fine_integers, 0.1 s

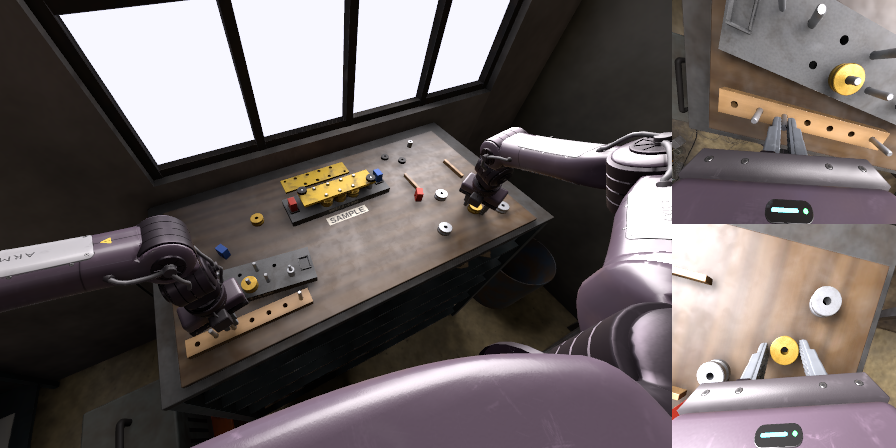R 519 -621 28, 15 -30 -94, -89 -45 0, 44. L 385 132 62, 0 1 -100, 29 -96 -1, 8. Base. Camera 128 -27 660, 58 -20 -79, -32 -95 0
51923,-62069,2788,24936,-15345,4359,4402,38536,13178,6207,-31004,-4676,-18,844,0,0,0

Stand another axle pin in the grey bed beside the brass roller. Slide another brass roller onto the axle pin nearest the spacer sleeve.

51896,-62021,2828,24934,-15361,4464,402,38501,13163,6232,-31023,-4680,-39,15,6,3,-2
